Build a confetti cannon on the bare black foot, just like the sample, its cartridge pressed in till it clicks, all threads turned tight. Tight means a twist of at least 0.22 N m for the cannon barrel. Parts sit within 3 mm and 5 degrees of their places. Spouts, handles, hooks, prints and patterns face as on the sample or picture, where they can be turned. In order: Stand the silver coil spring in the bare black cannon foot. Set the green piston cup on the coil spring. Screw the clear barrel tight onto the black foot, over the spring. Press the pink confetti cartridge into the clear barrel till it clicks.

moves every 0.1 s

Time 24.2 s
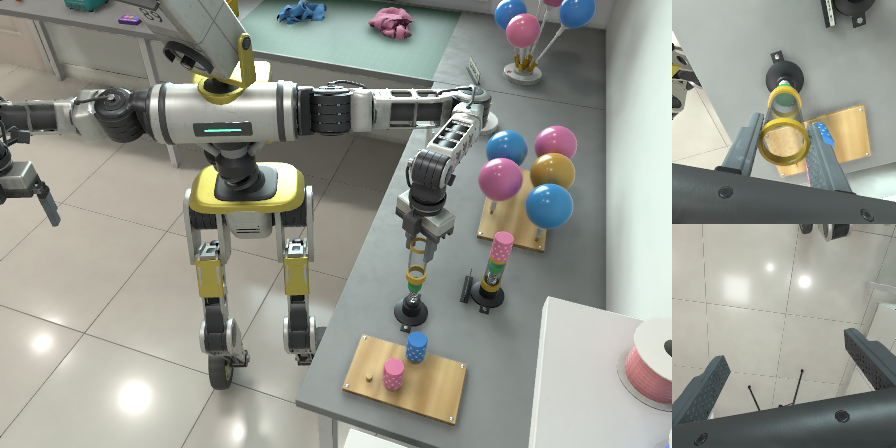C544 R352684436500600500600500503110e313659488 L543710440500600500564500423039e572665505

L500506500
L500512500
L500517500e499505503
L501519500
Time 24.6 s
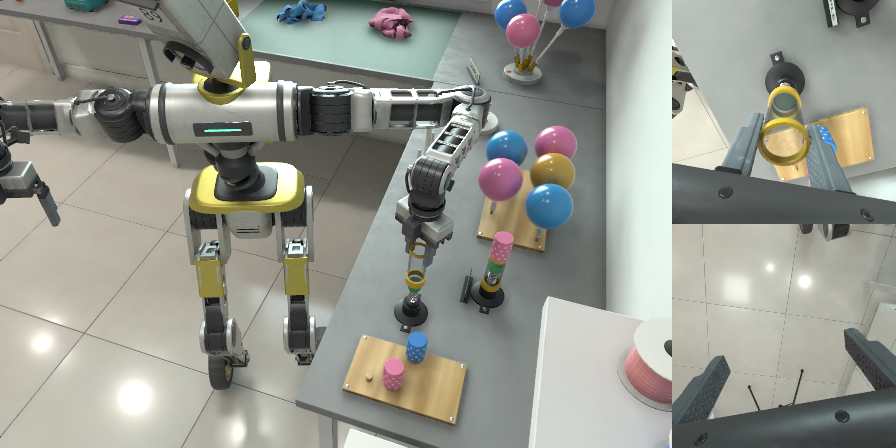C544 R352684436500600500600500503110e313659488 L543714440500600500563500423039e572666505

L500525500
L500531500
L500529500
L500522500
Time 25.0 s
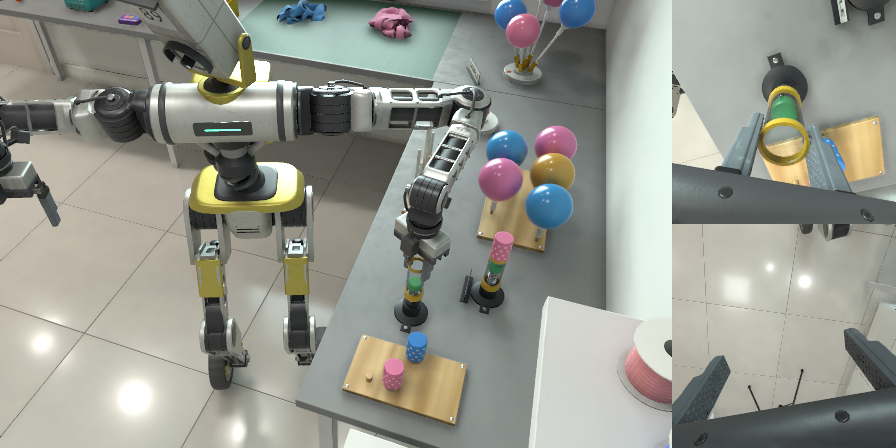C544 R352684436500600500600500503110e313659489 L543726440500600500563500423039e572666505

L500515500
L500511500
L500506500
hold
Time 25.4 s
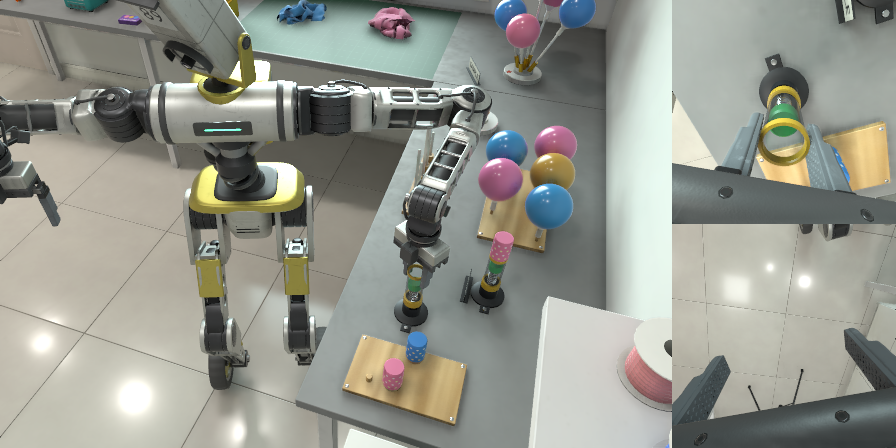C544 R352684436500600500600500503110e313659488 L543730439500600500564500423039e572666505

hold
L499502500500522500500
L499502500500545500500
L500502500500555500500
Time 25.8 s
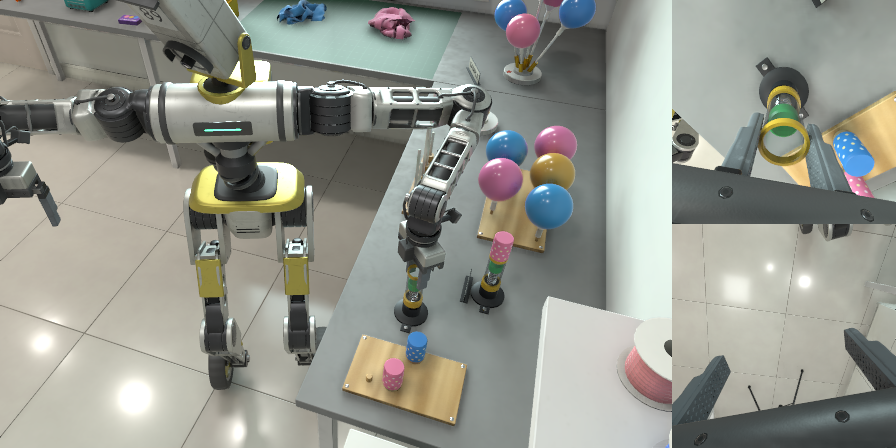C544 R352684436500600500600500503110e313659489 L543730439500600500528500404039e572666505

L500501500500555500500e499502500
L500501500500555500500
L499501500500556500500
L499501500500556500500
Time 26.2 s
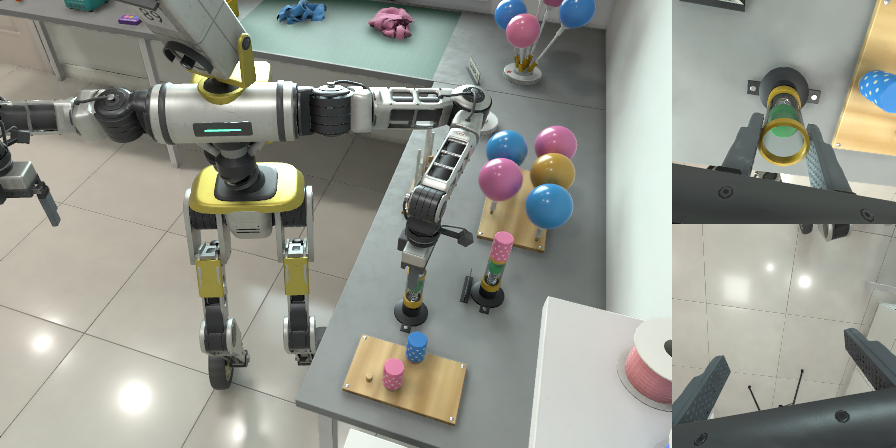C544 R352684436500600500600500503110e313659488 L543731439500600500450500413039e572666505

L499501500500556500500
L500501500500555500500
L500501500500555500500e499502500
L500501501500556500500
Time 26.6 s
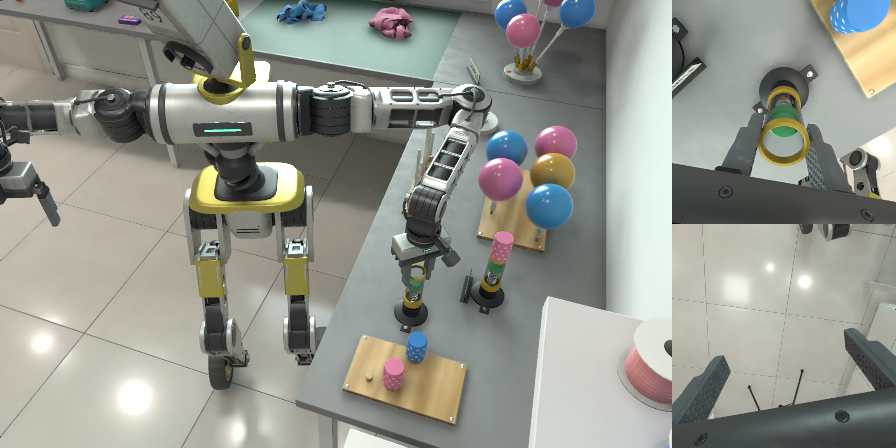C544 R352684436500600500600500503110e313659488 L543731439500600499403500476039e572665505

L500501501500556500500
L500501501501555500500
L500501501501555500500
L500501500500555500500e499501500
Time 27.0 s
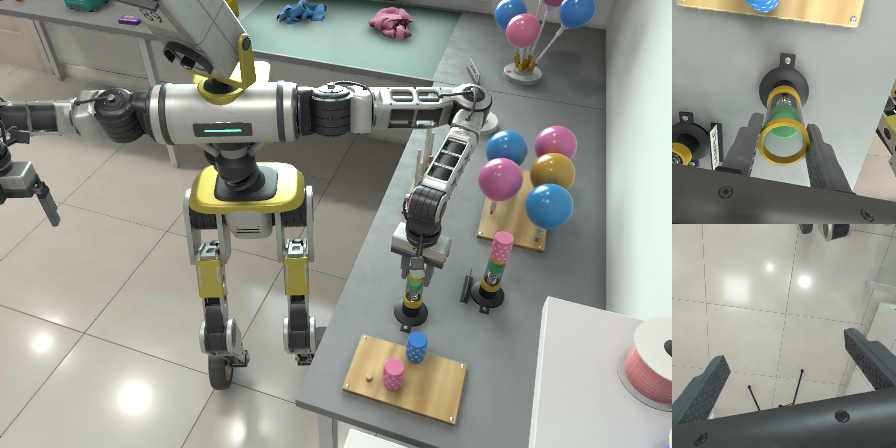C544 R352684436500600500600500503110e313660488 L543731439500600500416500554039e572665505

L500501500500555500500
L500501500500555500500
L500501500500555500500
L500501500500555500500
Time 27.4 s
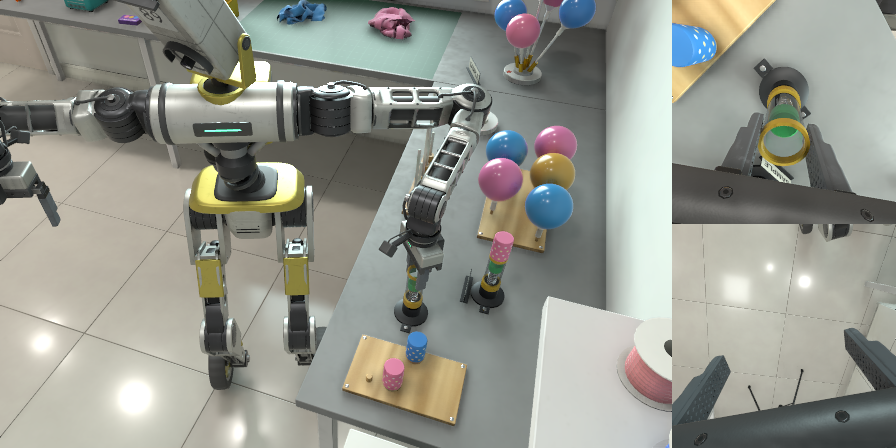C544 R352684436500600500600500503110e313659488 L543731439500600500480500598039e572665505

L500501500500555500500e499502500
L500501500500555500500
L500501500500555500500
L500501500500555500500
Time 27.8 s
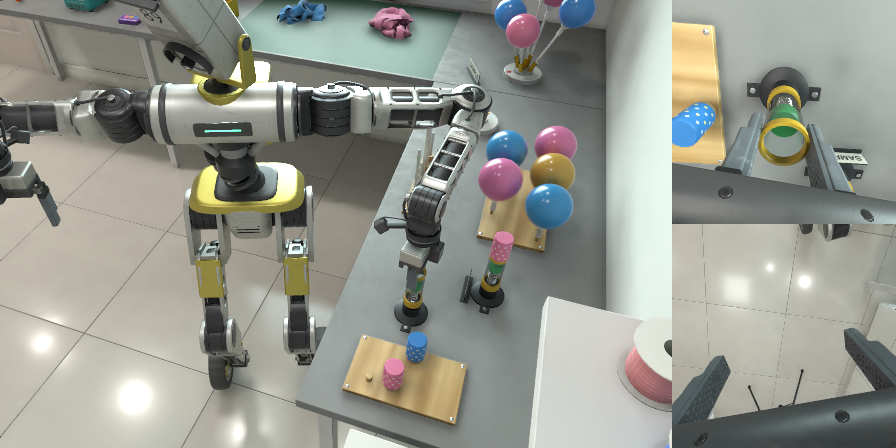C544 R352684436500600500600500503110e313660488 L543731439500600500557500582039e572665505

L500501500500555500500
L500501500500555500500
L500501500500555500500e499502500
L500501500500555500500
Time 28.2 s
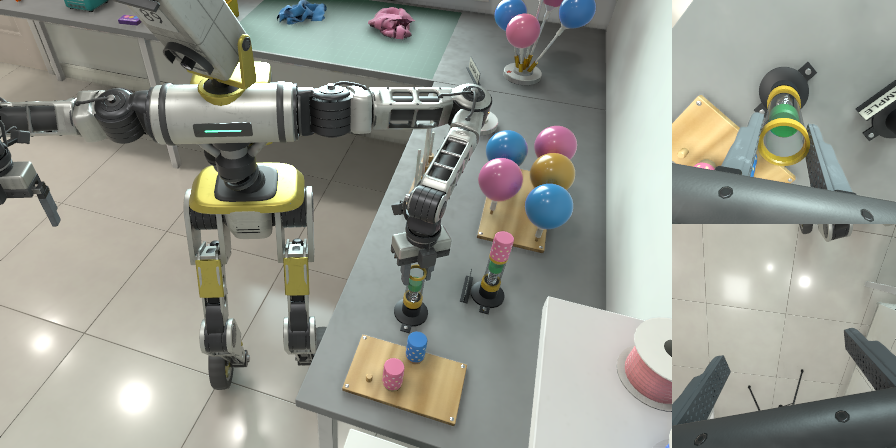C544 R352684436500600500600500503110e313660488 L543731439500600500599500516039e572665505

L500501500500551500500
L500501500500533500500
hold
hold
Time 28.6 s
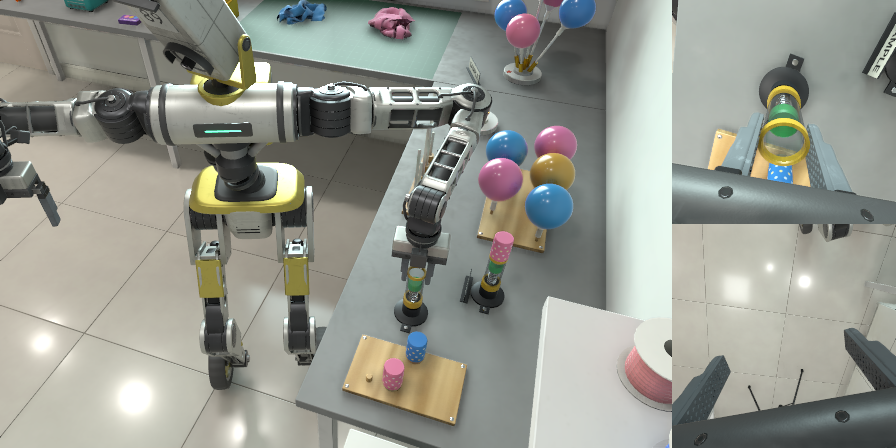C544 R352684436500600500600500503110e313660488 L543731439500600500597500477039e572665505

hold
L500501500500500500512
hold
hold
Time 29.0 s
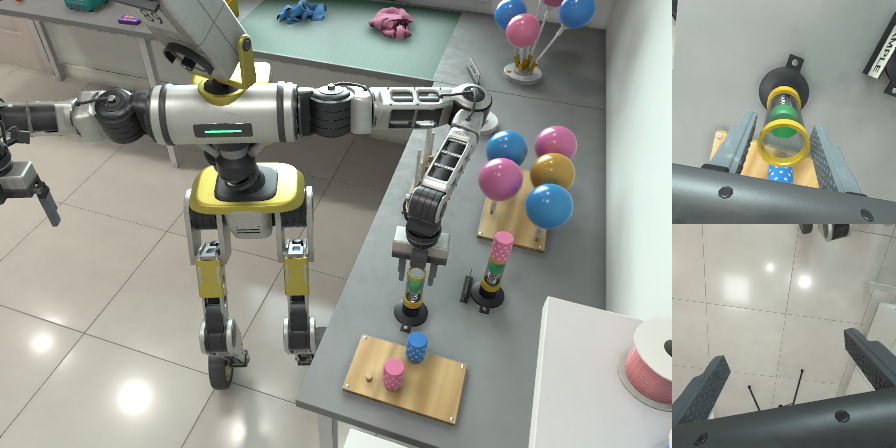C544 R352684436500600500600500503110e313660488 L543731439500600500597500477051e572665505

hold
L500500499500487500500
L500500499500466500500
L500500500500450500500
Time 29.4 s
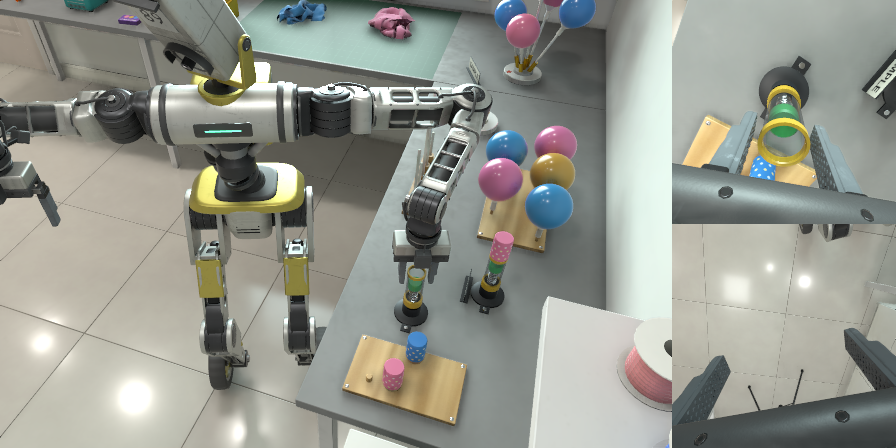C544 R352684436500600500600500503110e313660488 L543731439500600500600500509051e573665504

Re500499500 L500500500500445500500e500503501
L500500500500444500500
L500500500500444500500
L500500501500444500500
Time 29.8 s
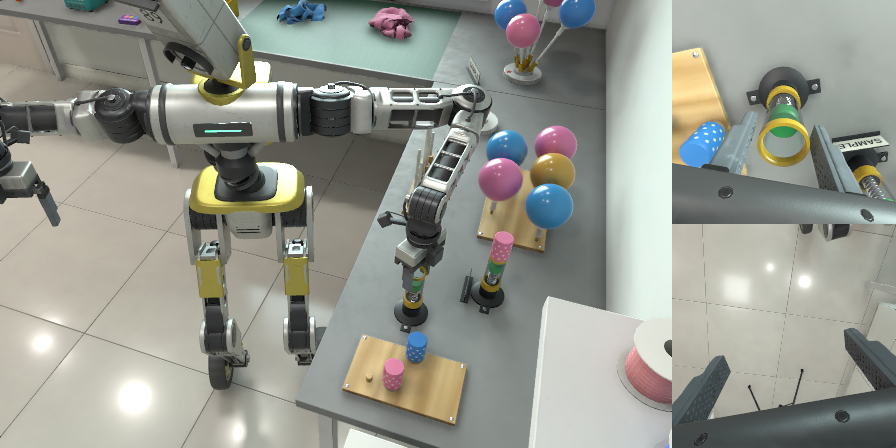C544 R352684436500600500600500503110e313660488 L543731439500600500561500579051e572665505

L500499500500444500500
L500500500500444500500
L500500500500444500500
L500500500500444500500e499502501
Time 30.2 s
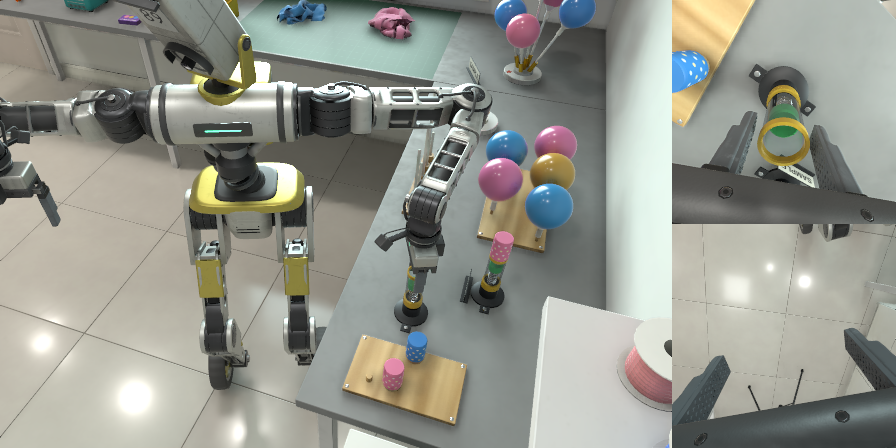C544 R352684436500600500600500503110e313660488 L543731439500600500484500599051e573665505

L500500500500444500500
L500500499500444500500
L500500500500444500500
L500500500500444500500
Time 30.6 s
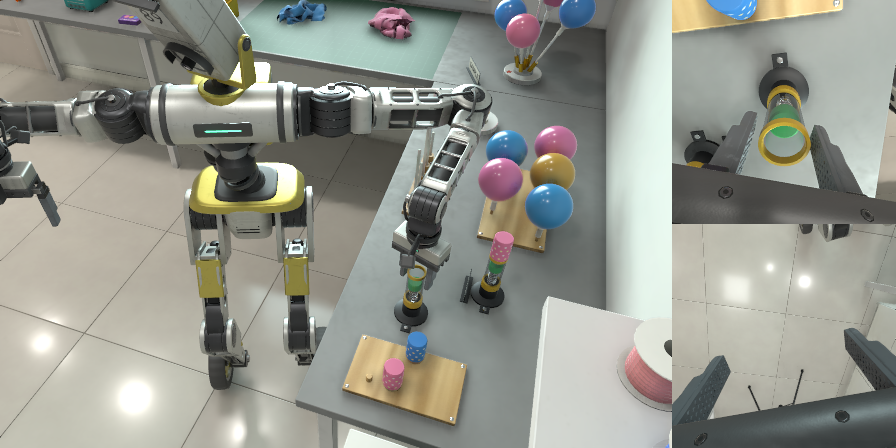C544 R352684436500600500600500503110e313660488 L543731439500600500417500555051e572665505

L500500500500444500500e499502501
L500500500500444500500
L500500500500443500500
L500500500500443500500
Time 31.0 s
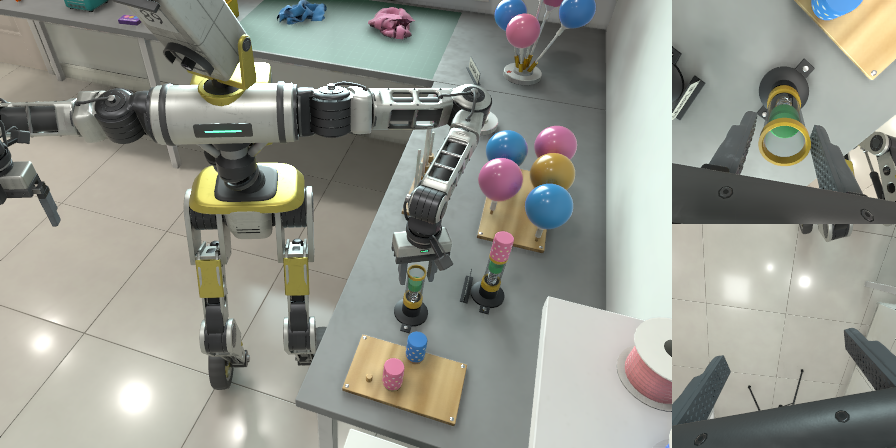C544 R352684436500600500600500503110e313660488 L543731439499600500403499476051e572665505

L500500500500444500500
Re500499500 L500500500500445500500e500503499
L499500500501444500500
L500499500500444500500
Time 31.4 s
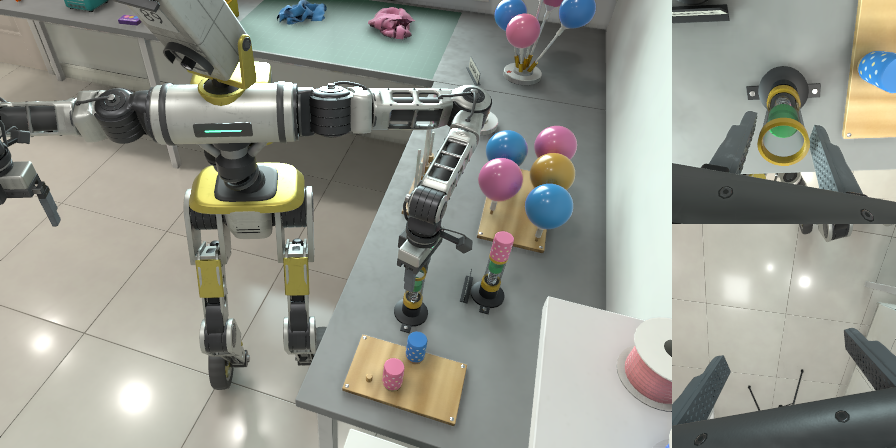C544 R352684436500600500600500503110e313660488 L543731439500600500443499418051e572666505

L500500501500444500500
L500500500500444500500
L500500500501444500500
L500500499501444500500e499502500
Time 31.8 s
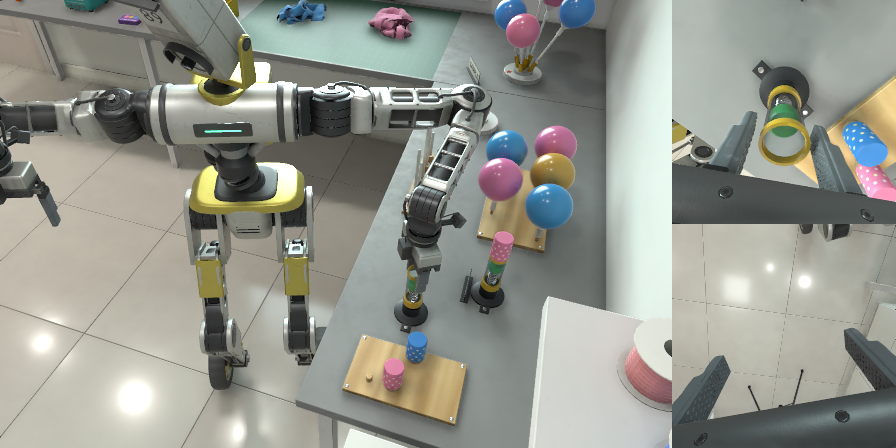C544 R352684436500600500600500503110e313660488 L543731439500600500531500405051e572665505

L500500500500444500500
L500500500500456499500
L500501501500478500500
L500500500500494500500
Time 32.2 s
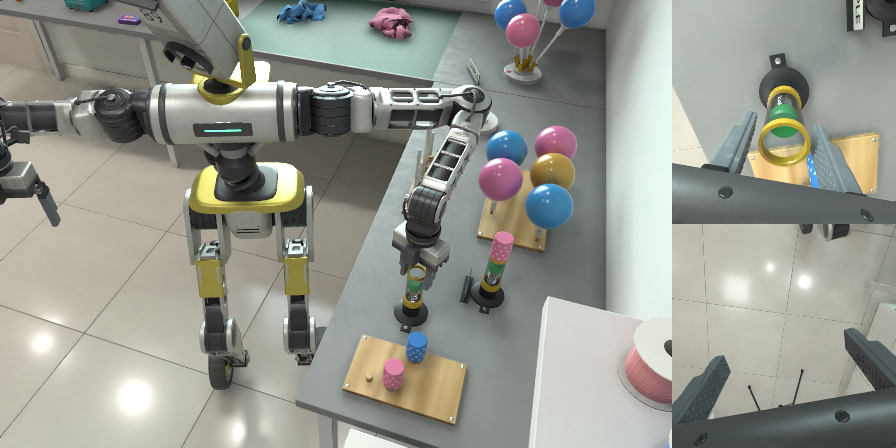C544 R352684436500600500600500503110e313660488 L543731439500600500573500432051e572666505

hold
L500500500500500500483
hold
L500500500
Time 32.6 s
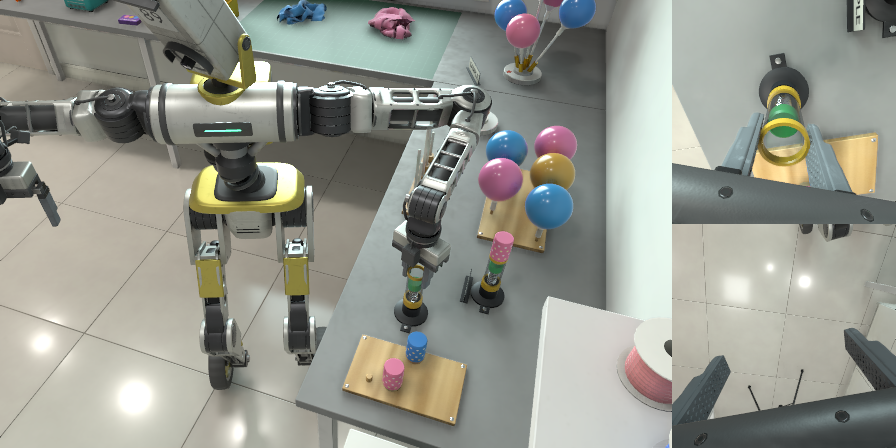C544 R352684436500600500600500503110e313660488 L543731439500600500573500432039e572666505

hold
L500500500500513500500
L500500500500535500493
L500500500500550500504
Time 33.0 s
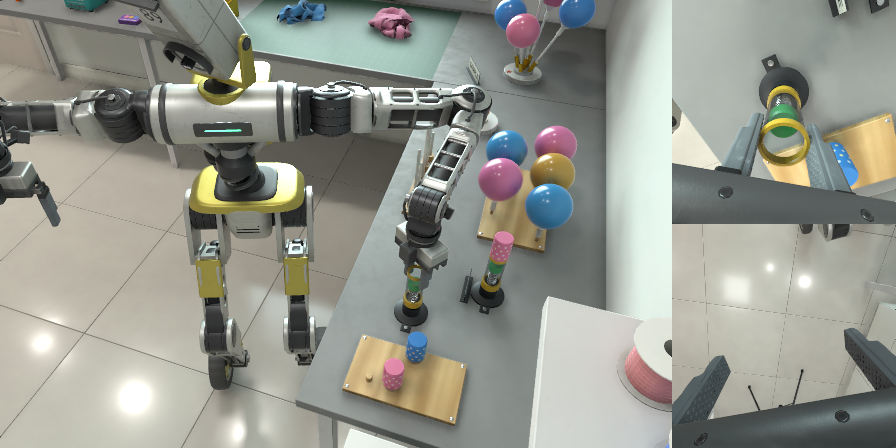C544 R352684436500600500600500503110e313660488 L543731439500600500556500417039e572666505

L500500500500555500500
L500500500500556500500e499502500
L500500500500556500500
L500500500500556500500
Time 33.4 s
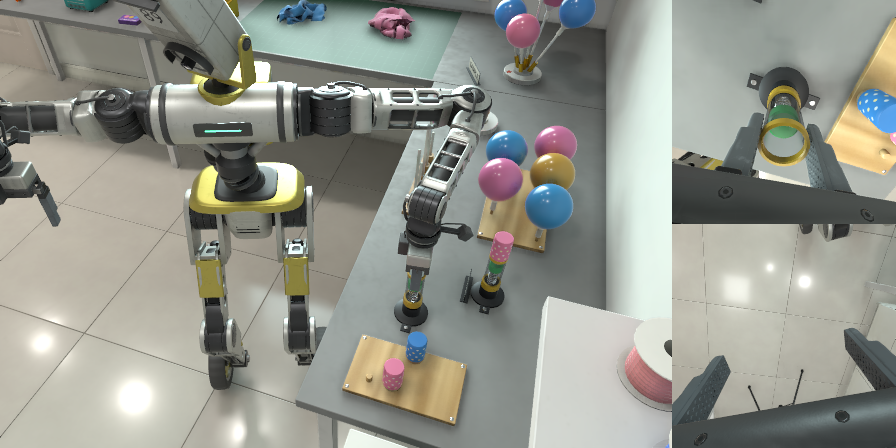C544 R352684436500600500600500503110e313660488 L543731439500600500468500405039e572666505

L500500500500556500500
L500500500500556500500
L500500500500556500500
L500500500500557500500e499502501
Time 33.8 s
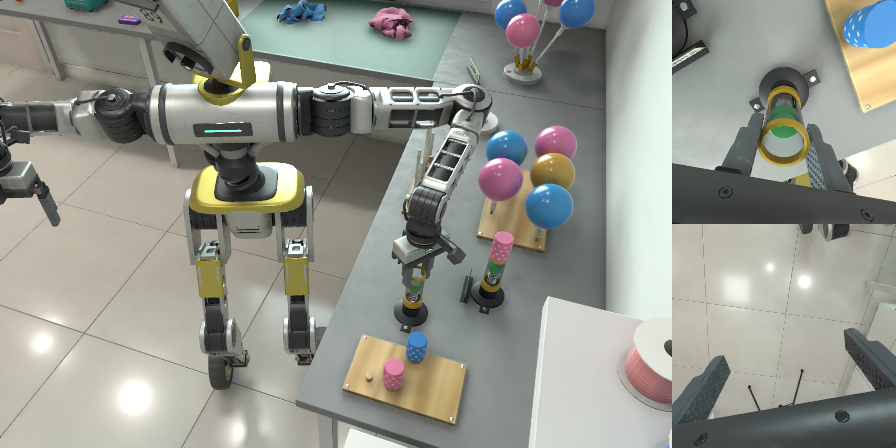C544 R352684436500600500600500503110e313660488 L543731439500600500409500459039e572665505

L500500500500557500500
L500500501500556500500
L500500501500556500500
L500500500500556500500
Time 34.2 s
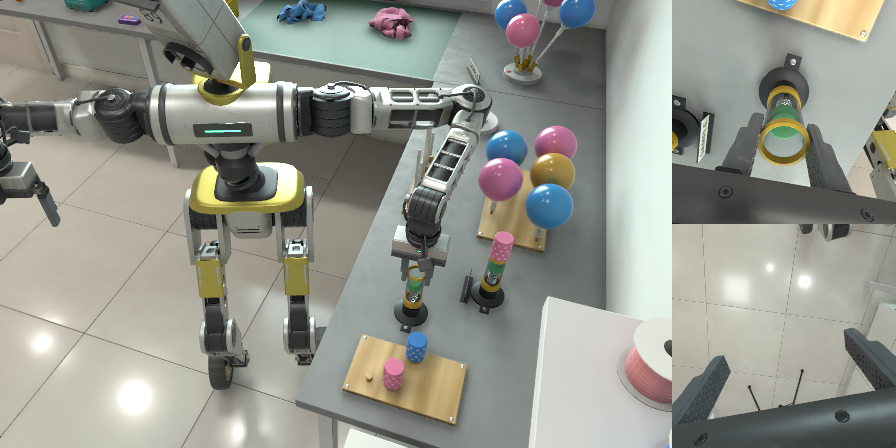C544 R352684436500600500600500503110e313660488 L543731439500600500404500529039e572665505

L500500500500556500500
L500500500500556500500e499502501
L500500500500556500500
L500500500500556500500
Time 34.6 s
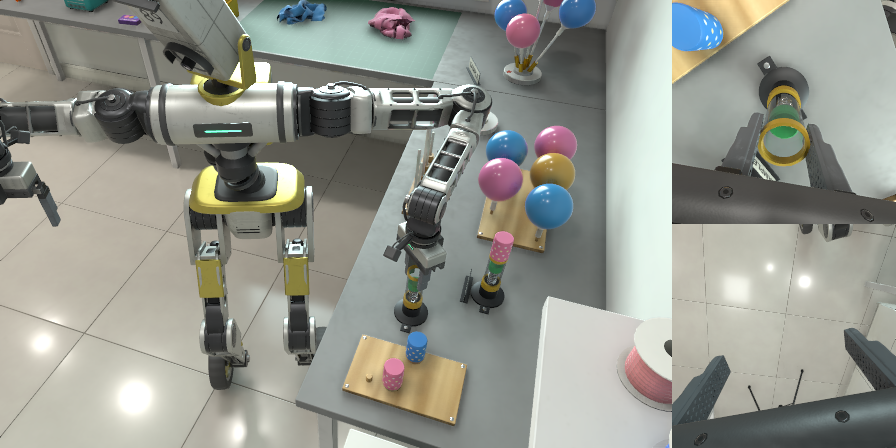C544 R352684436500600500600500503110e313660488 L543731439500600500456500590039e572666505

L500500500500556500500
L500500500500557500500
L500500500500557500500
L500500500500556500500e499502501
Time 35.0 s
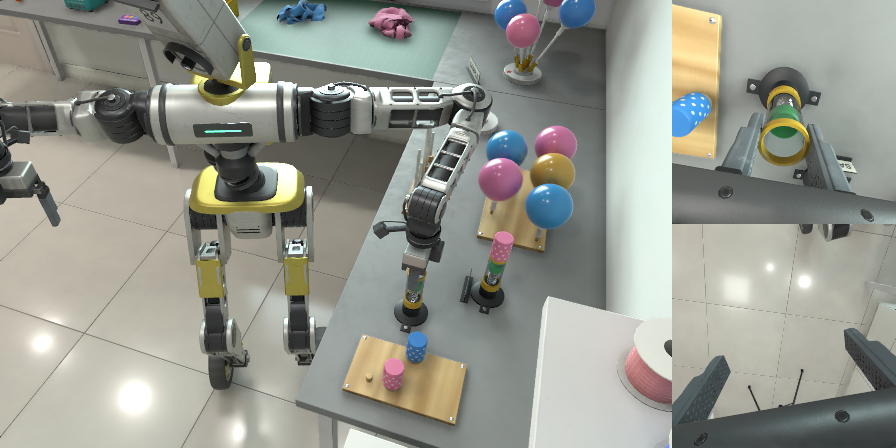C544 R352684436500600500600500503110e313660488 L543731439500600500546500589039e573665504

L500500500500556500500
L500500500500556500500
L500500500500556500500
L500500500500556500500
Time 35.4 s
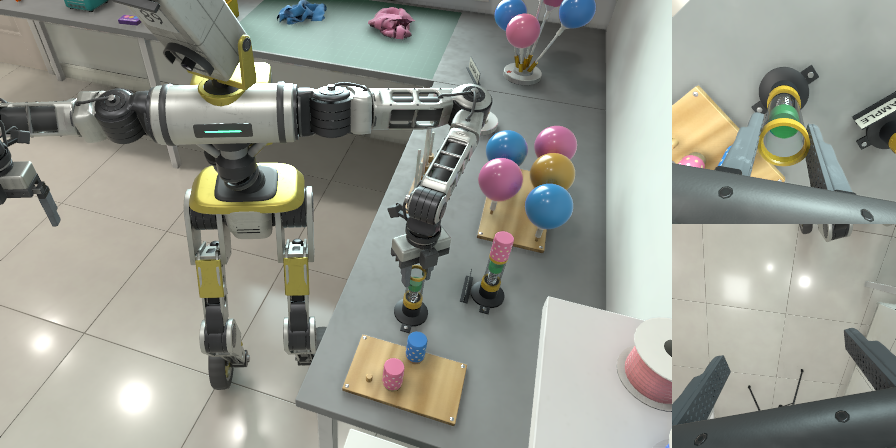C544 R352684436500600500600500503110e313660488 L543731439500600500596500527039e573665505

L500500500500556500500
L500500500500544500500
L500500500500523500500
hold
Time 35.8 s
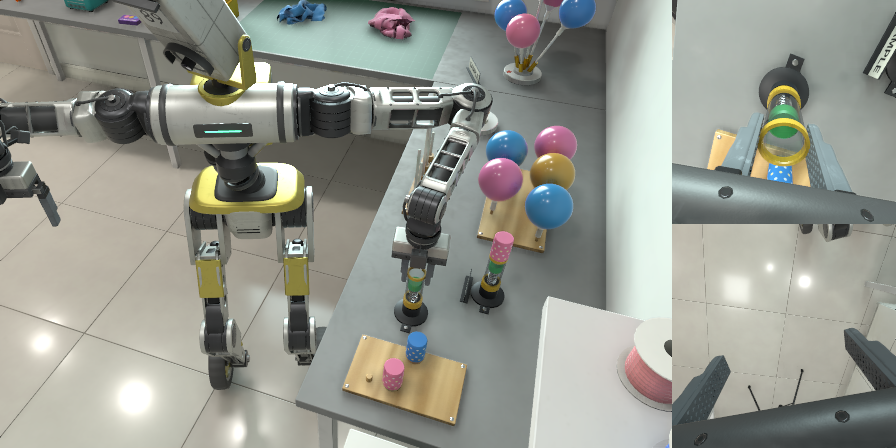C544 R352684436500600500600500503110e313660488 L543731439500600500597500477039e573665504

hold
hold
L500500500500500500512
hold
hold
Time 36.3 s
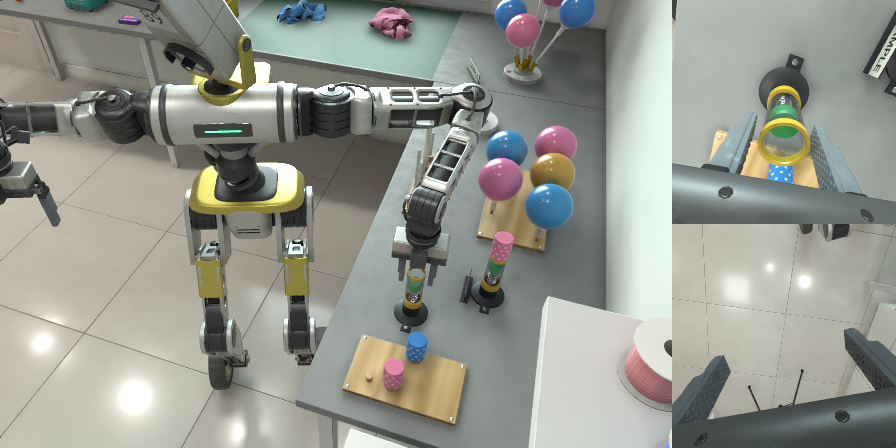C544 R352684436500600500600500503110e313660488 L543731439500600500597500477051e573665504

hold
L500500500500487500500
L500500500500465500500
L500500500500450500500
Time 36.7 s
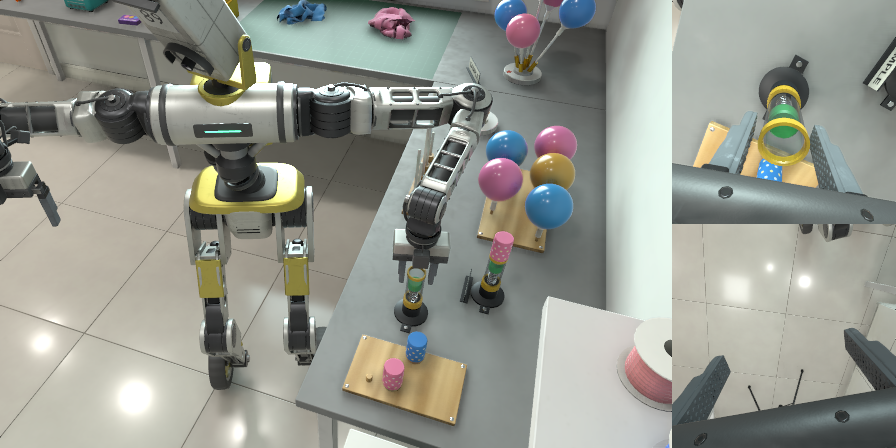C544 R352684436500600500600500503110e313660488 L543731439500600500600500500051e573664504

L500500500500445500500
L500500500500444500500
L500500500500444500500
L500500500500444500500
